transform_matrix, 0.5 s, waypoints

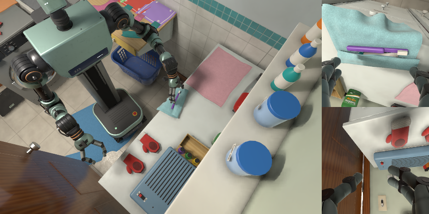R 512 -259 1063, 76 0 -64, 0 100 0, 45, tips 0 -32 145, 12 31 146, -12 30 146. L 469 341 930, 46 -5 -89, -30 93 -21, 125, tips 0 72 145, 12 -70 147, -12 -71 146. Base. Camera 799 -85 2033, -28 24 -93, 65 76 0
right matrix: -0.644 0.000 0.765 0.512 -0.001 1.000 0.000 -0.259 -0.765 -0.001 -0.644 1.063; gripper: 0.045; thumb: 0.000 -0.032 0.145; index: 0.012 0.031 0.146; middle: -0.012 0.030 0.146
left matrix: -0.834 -0.305 0.460 0.469 -0.368 0.929 -0.051 0.341 -0.412 -0.212 -0.886 0.930; gripper: 0.125; thumb: 0.000 0.072 0.145; index: 0.012 -0.070 0.147; middle: -0.012 -0.071 0.146
base: 0.000 0.000 0.000

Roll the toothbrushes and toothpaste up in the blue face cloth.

right matrix: -0.644 0.000 0.765 0.510 0.000 1.000 0.001 -0.260 -0.765 0.000 -0.644 1.064; gripper: 0.046; index: 0.012 0.031 0.147; middle: -0.012 0.031 0.146
left matrix: -0.844 -0.316 0.434 0.483 -0.381 0.922 -0.069 0.345 -0.378 -0.223 -0.898 0.908; gripper: 0.124; index: 0.012 -0.069 0.146
